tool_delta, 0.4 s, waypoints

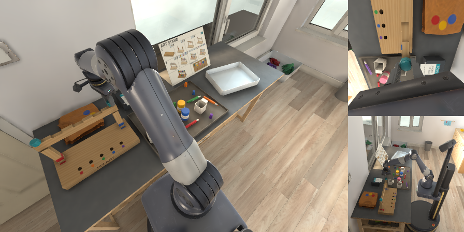R -308 541 487, 1 100 0, -81 1 59, 30. Base. Camera 784, 0 80 60, 100 0 0

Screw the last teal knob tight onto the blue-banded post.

R500500507500500500490 B500500500
